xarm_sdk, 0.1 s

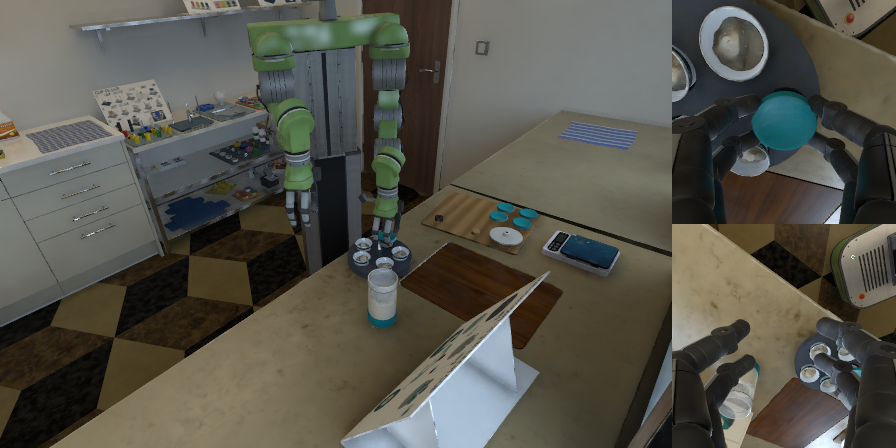R 561 -216 235, -1 0 -100, -92 40 1, 57, tips 18 -37 146, 18 36 147, -18 36 147, -18 -36 147. L 477 49 55, 0 0 -100, -76 65 1, 39, tips 20 27 145, 18 -28 145, -18 -29 145, -18 29 146. Base. Camera 1434 -332 759, -82 19 -54, 25 97 -5
right.set_servo_cartesian([560.9, -215.9, 234.9, 179.5, 0.1, -113.6])
right.set_gripper_position(382)
right.move_thumb(18.4, -36.6, 146.3)
right.move_index(18.4, 36.1, 146.8)
right.move_middle(-18.4, 36.4, 146.8)
right.move_ring(-18.4, -36.1, 146.5)
left.set_servo_cartesian([476.6, 49.0, 55.0, 179.7, 0.1, -130.4])
left.set_gripper_position(263)
left.move_thumb(19.5, 27.4, 145.4)
left.move_index(18.4, -27.5, 145.1)
left.move_middle(-18.4, -28.5, 145.5)
left.move_ring(-18.4, 29.1, 145.6)
base.move(0.0, 0.0, 0.0)

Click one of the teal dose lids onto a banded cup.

right.set_servo_cartesian([560.9, -215.9, 234.8, 179.5, 0.0, -113.6])
right.set_gripper_position(383)
right.move_thumb(18.4, -36.7, 146.3)
right.move_index(18.4, 35.9, 146.8)
right.move_middle(-18.4, 36.7, 146.8)
right.move_ring(-18.4, -35.9, 146.5)
left.set_servo_cartesian([476.7, 48.5, 43.3, 179.7, 0.0, -130.4])
left.set_gripper_position(161)
left.move_thumb(18.5, 7.4, 138.4)
left.move_index(18.4, 0.5, 134.1)
left.move_middle(-18.4, 1.5, 134.5)
left.move_ring(-18.4, -0.9, 134.6)
